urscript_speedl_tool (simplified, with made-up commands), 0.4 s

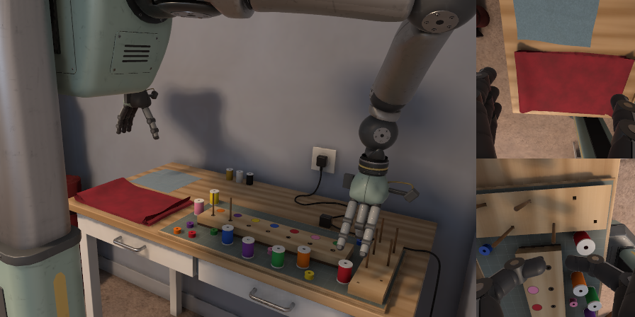R 291 394 772, -1 100 -1, -51 -1 -86, 19, tips 0 -19 129, 23 101 131, 0 18 130, -23 102 129. L -326 288 1270, 0 100 0, 85 0 -53, 126, tips 0 76 145, 23 -74 147, 0 -74 147, -23 -74 147. Base. Camera 501, 1 28 96, 100 -3 0

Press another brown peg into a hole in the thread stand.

right: speedl(in_tool([0.038, 0.001, 0.000, 0.00, 0.00, 0.00]), a=5)
right: rq_move(216)
right: set_thumb([0.000, 0.000, 0.000])
right: set_index([0.000, 0.000, 0.000])
right: set_middle([0.000, 0.000, 0.000])
right: set_ring([0.000, 0.000, 0.000])
left: speedl(in_tool([0.000, 0.001, 0.000, 0.00, 0.00, 0.00]), a=5)
left: rq_move(0)
left: set_thumb([0.000, 0.000, 0.000])
left: set_index([0.000, 0.000, 0.000])
left: set_middle([0.000, 0.000, 0.000])
left: set_ring([0.000, 0.000, 0.000])
set_base([0.000, 0.000, 0.000])
